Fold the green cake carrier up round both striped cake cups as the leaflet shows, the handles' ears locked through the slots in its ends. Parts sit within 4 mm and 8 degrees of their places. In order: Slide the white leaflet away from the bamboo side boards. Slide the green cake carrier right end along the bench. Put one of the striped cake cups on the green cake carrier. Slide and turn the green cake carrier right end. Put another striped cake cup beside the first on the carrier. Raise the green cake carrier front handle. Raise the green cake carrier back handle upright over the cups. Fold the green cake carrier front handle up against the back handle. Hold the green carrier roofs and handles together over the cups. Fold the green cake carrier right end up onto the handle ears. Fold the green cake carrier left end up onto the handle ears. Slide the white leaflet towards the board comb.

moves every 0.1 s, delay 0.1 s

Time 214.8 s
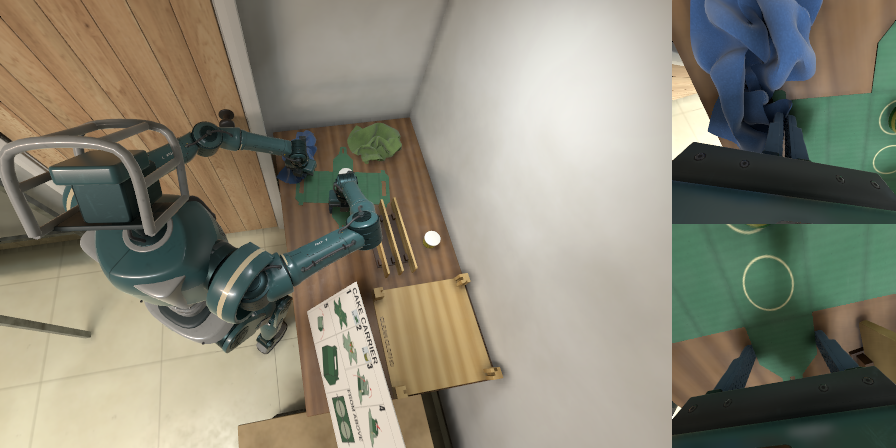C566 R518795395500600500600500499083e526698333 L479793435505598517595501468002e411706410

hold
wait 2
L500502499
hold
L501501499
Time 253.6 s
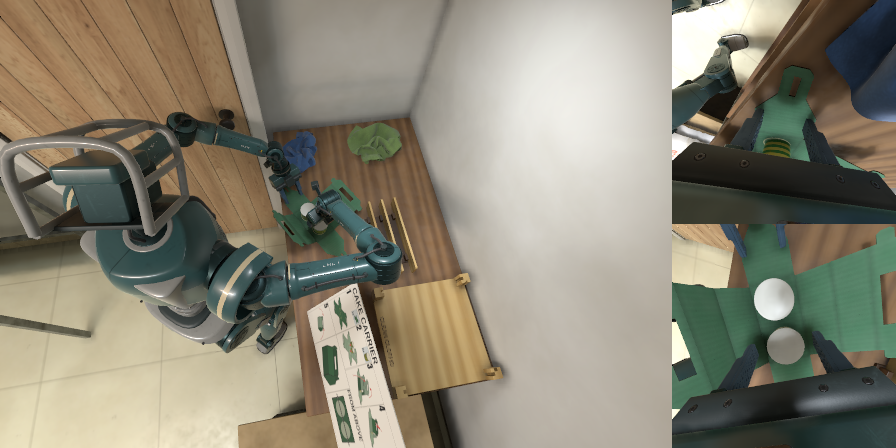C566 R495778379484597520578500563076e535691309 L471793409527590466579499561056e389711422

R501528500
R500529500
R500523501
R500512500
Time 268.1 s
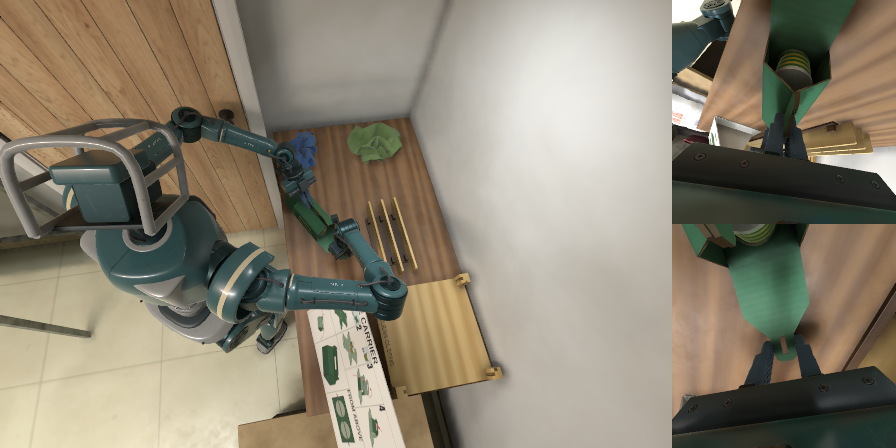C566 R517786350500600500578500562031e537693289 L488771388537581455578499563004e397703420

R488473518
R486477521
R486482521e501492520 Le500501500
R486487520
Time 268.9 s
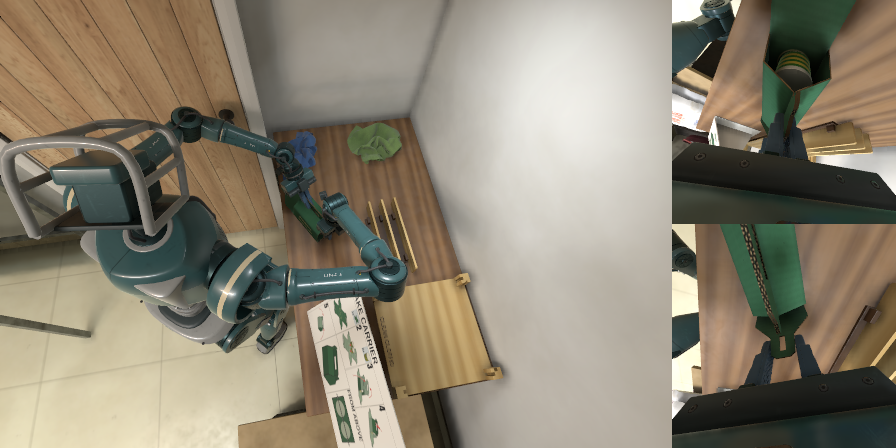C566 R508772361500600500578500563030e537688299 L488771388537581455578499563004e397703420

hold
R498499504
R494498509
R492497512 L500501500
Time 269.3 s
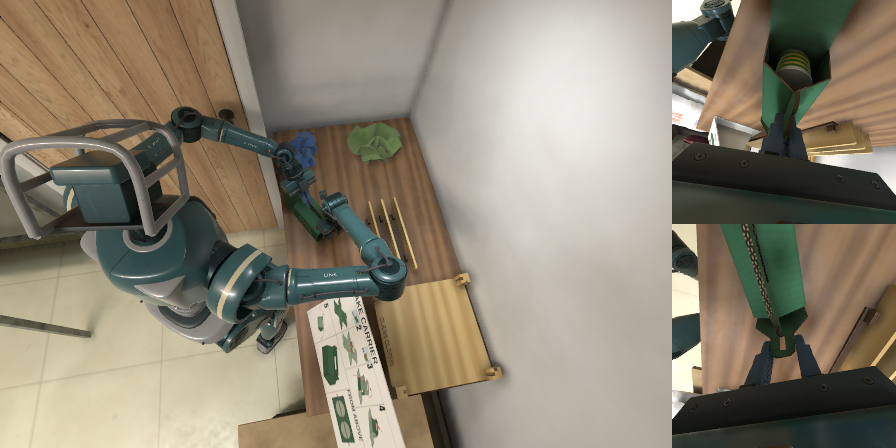C566 R507772363500600500578500563030e536688300 L488771388537581455578499563004e397703420

R492498512
R494499510
R495500509 L500502499
R495500508501500501512
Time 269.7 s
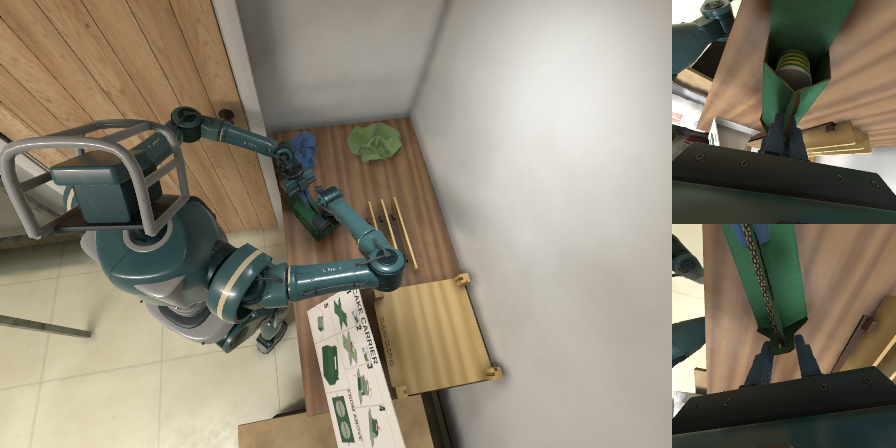C566 R504771366501600498578500562031e536688305 L488771389537581455578499563004e396703421

hold
hold
R500500500501500500500
hold
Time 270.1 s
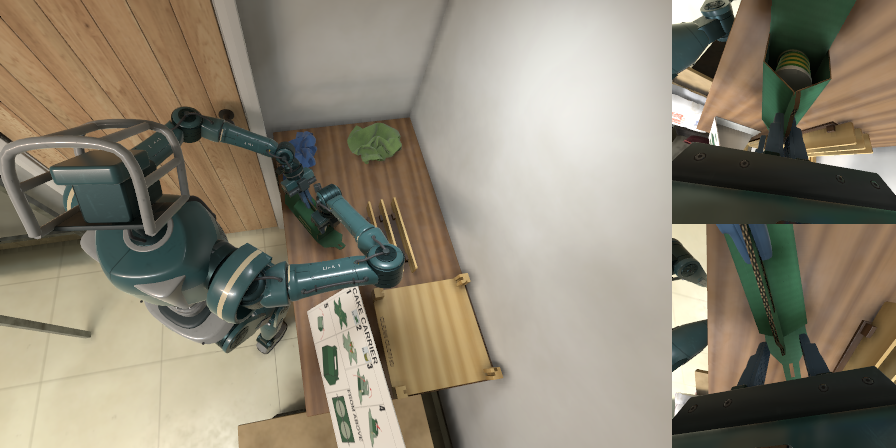C566 R503771368500600500578500562043e536688306 L488771388537581455578499563004e397703420

hold
hold
hold
R509502488500500500504
R517503477 L500503499
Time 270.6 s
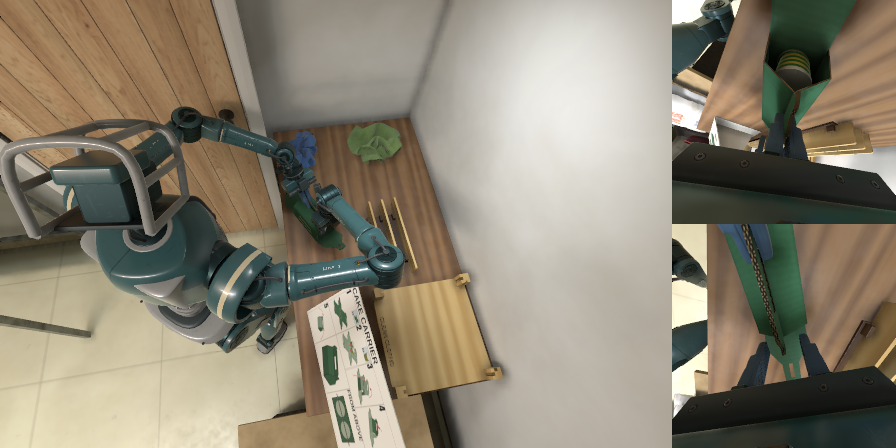C566 R504771366500600500578500562046e536689304 L488771388537581455578499563004e397703420

R521504471 L500504499
R520505472 L500505499
R518510476e498502474
R515516481e499502483
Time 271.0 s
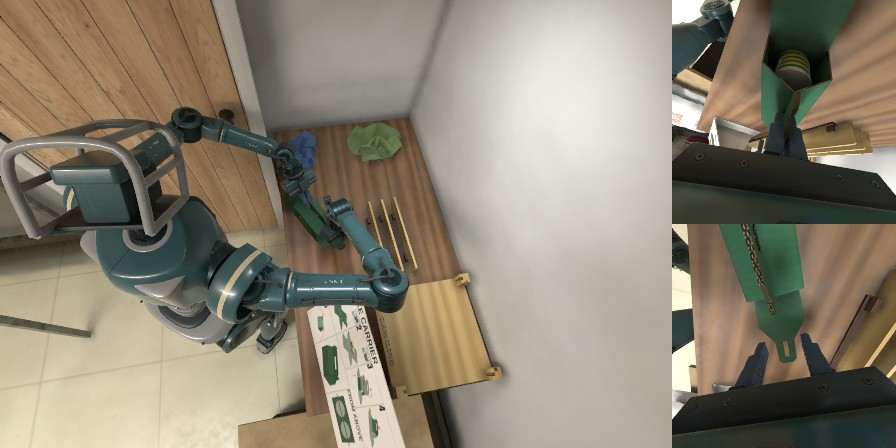C566 R513774355500600500578500562047e537690290 L488771388537581455578499563004e397704420

R508519490
R502519497
R499512501
hold
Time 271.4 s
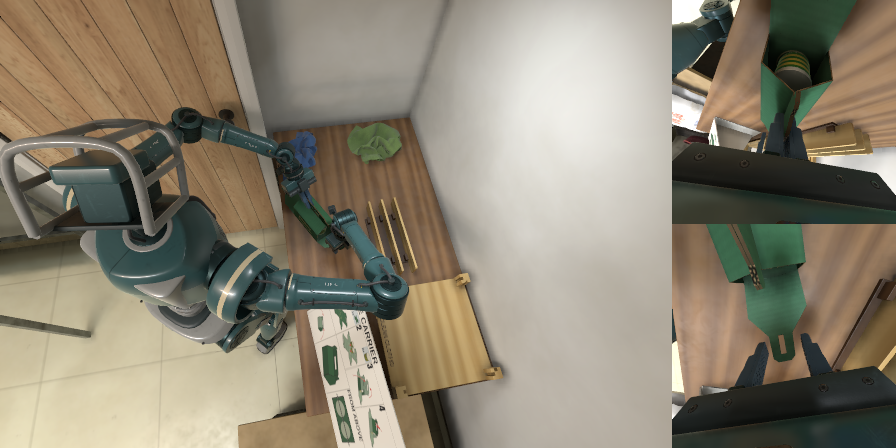C566 R515781353500600500578500562047e537691290 L488771388537581455578499563004e397704420

hold
R500500500500500500478
hold
hold
hold
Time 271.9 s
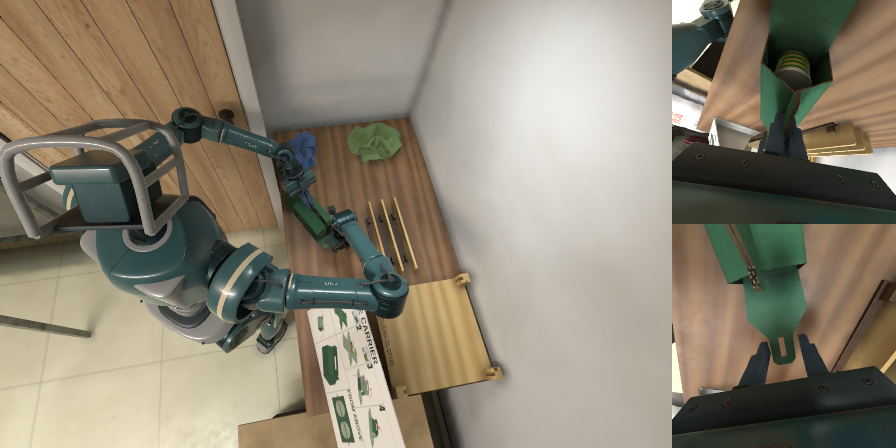C566 R515781353500600500578500562032e537691290 L488771388537581455578499563004e397704420

hold
hold
R500499501
R497494506
R494488511
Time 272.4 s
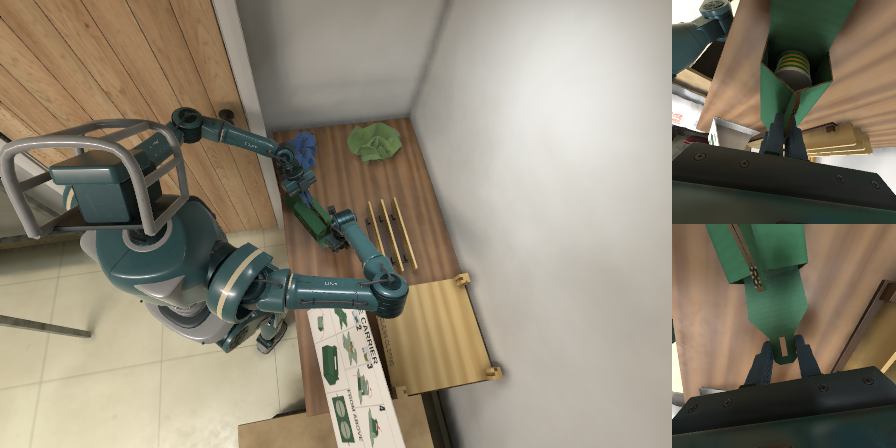C566 R514780353500600500578500562030e537691290 L488771388537581455578499563004e397704420

R491486514
R490487515
R489489517
R489492516
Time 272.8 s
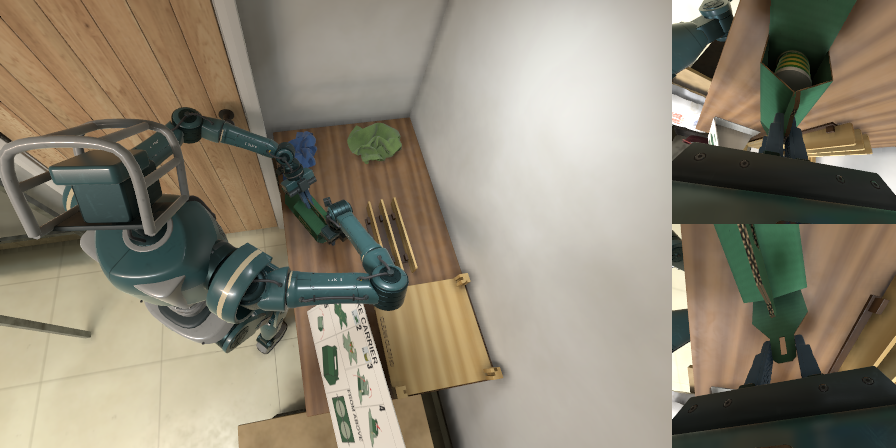C566 R510774359500600500578500562030e537689296 L488771388537581455578499563004e397704420

R493496511
hold
hold
hold
R497499505 L499503498
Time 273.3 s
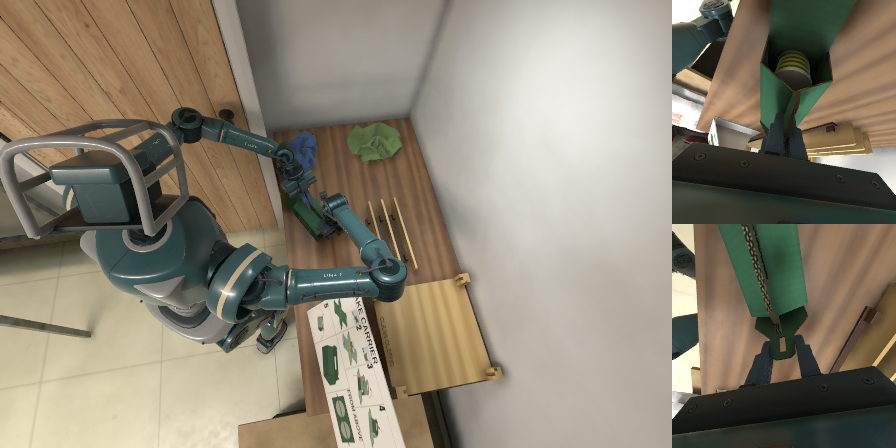C566 R508773362500600500578500562030e537689299 L488771388537581455578499563004e397704420

R493498510 L499504498
R492498512
R493499510
R495500508 L500503499
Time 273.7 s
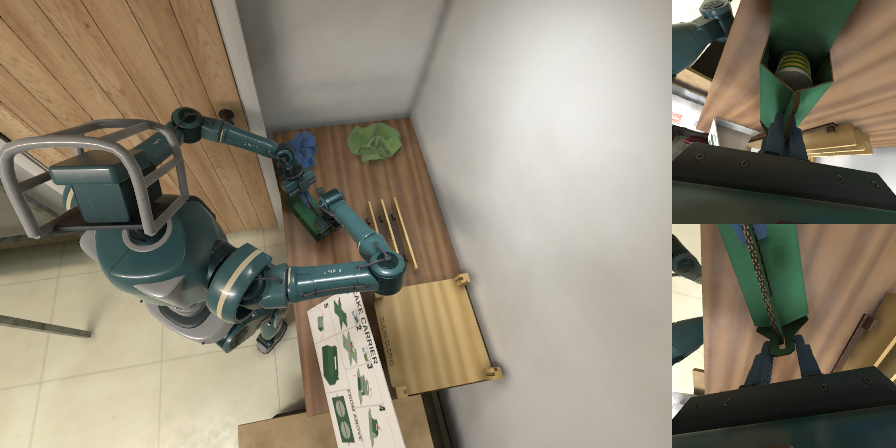C566 R505772366500600500578500562030e536689304 L488772388537581455578499563004e397704420

R496501507
R497501505
R498501504e499497506
hold
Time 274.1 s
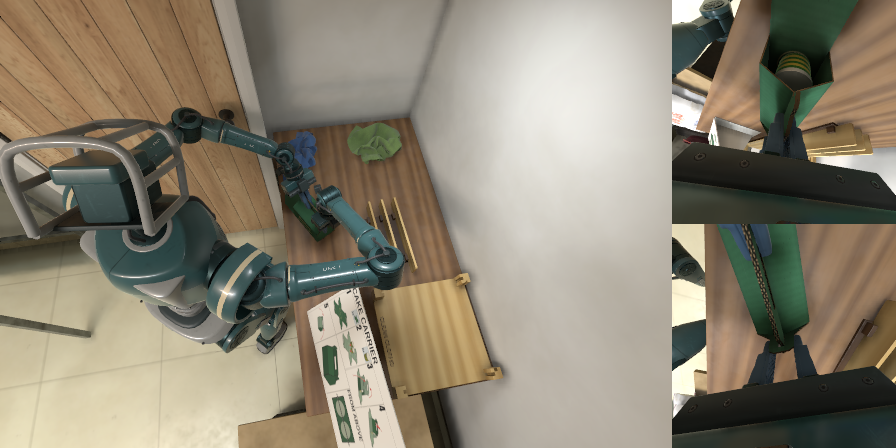C566 R503772367500600500578500562025e536689306 L488772388537581455578499563004e397704420

hold
hold
R500500500500500500500 L500500500500500500500
hold
hold
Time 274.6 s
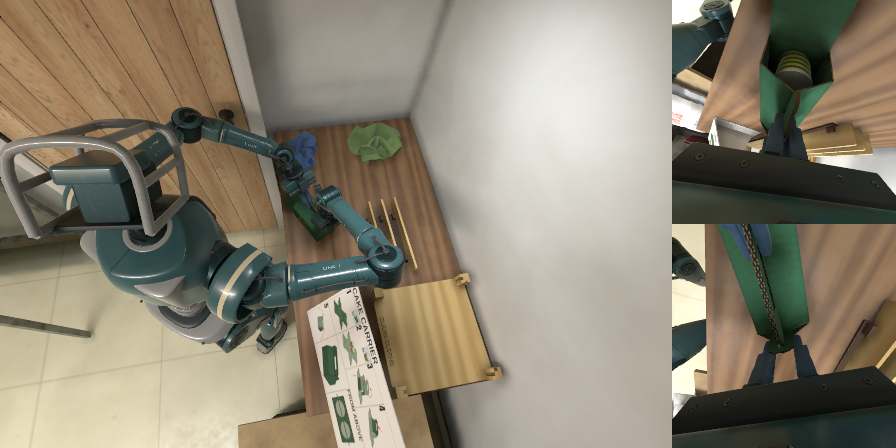C566 R503772367500600499578500562025e536688306 L488772388537581455578500563004e397704420

hold
hold
hold
R500500501
hold
hold
R499500501500500500517
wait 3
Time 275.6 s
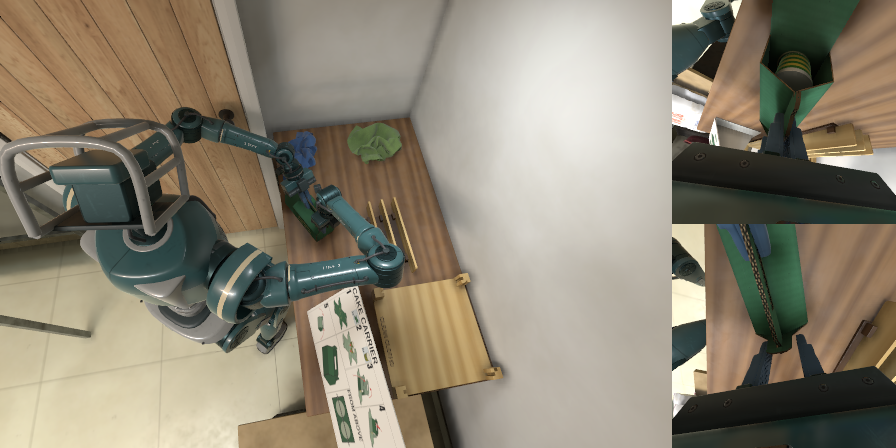C566 R503772368501600499578500563041e536688307 L488772388537581454578500562004e397704420

hold
hold
L501501501500500500516
hold
